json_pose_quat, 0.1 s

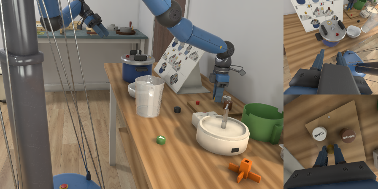R 566 -426 43, 0 0 -100, -71 -70 0, 24. L 469 272 237, 28 -69 -67, -93 -37 -1, 42. Base. Camera -483 -931 488, 68 63 -37, 69 -72 5
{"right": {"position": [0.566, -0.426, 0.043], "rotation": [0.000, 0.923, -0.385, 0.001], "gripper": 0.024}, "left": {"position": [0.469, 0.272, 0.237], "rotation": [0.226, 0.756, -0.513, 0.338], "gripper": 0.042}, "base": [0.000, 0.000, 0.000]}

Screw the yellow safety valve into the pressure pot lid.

{"right": {"position": [0.564, -0.419, 0.078], "rotation": [0.000, 0.924, -0.381, 0.001], "gripper": 0.000}}
